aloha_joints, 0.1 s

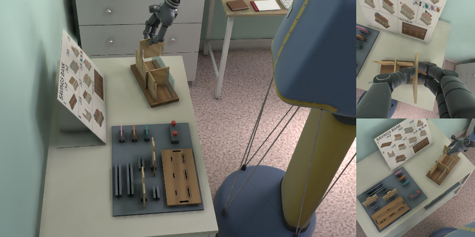R joints 111 48 -124 132 -54 -24 -130, 665 -187 1025, 41 16 -90, 45 -89 5, 0, tips 0 -9 175, 15 12 177, -15 11 178. Torso joints 793. Camera 466 1281 2110, 3 -69 -73, -99 -10 6
[1.929, 0.831, -2.156, 2.312, -0.935, -0.420, -2.277, 0.00, 0.000, -0.009, 0.175, 0.015, 0.012, 0.177, -0.015, 0.011, 0.178, 0.793]

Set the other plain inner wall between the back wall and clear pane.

[1.907, 0.819, -2.158, 2.297, -0.927, -0.429, -2.295, 0.00, 0.000, 0.013, 0.163, 0.015, -0.012, 0.164, -0.015, -0.015, 0.164, 0.793]
